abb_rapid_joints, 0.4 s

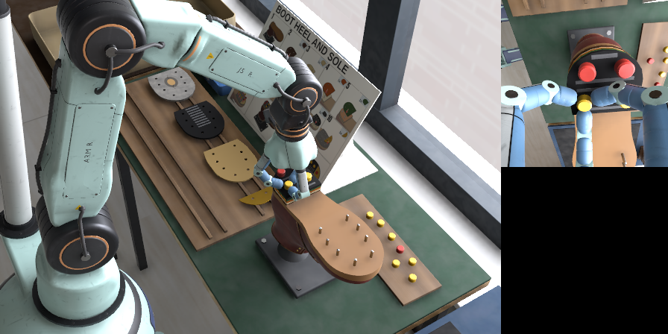R joints 7 1 118 2 51 27, 364 -46 1019, 1 0 -100, 82 -58 1, 19, tips 0 -18 131, 15 8 132, -15 8 132. Torso joints 249. Base. Camera -129 -738 1947, 35 60 -72, 86 -50 1
MoveAbsJ [7.5,0.8,118.4,1.9,51.2,26.7], vmax, fine, tool0;
g_MoveTo 18.6;
Set_thumb [0.0,-18.0,131.3];
Set_index [14.7,8.1,131.6];
Set_middle [-15.0,8.3,131.6];
Set_torso [249.0];
Set_base [0.0,0.0,0.0];

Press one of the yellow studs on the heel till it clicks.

MoveAbsJ [7.5,0.4,118.1,1.9,52.0,26.7], vmax, fine, tool0;
g_MoveTo 24.0;
Set_thumb [0.0,-19.7,132.4];
Set_index [17.9,9.8,132.7];
Set_middle [-17.5,9.5,132.6];
Set_base [-0.1,0.0,0.0];
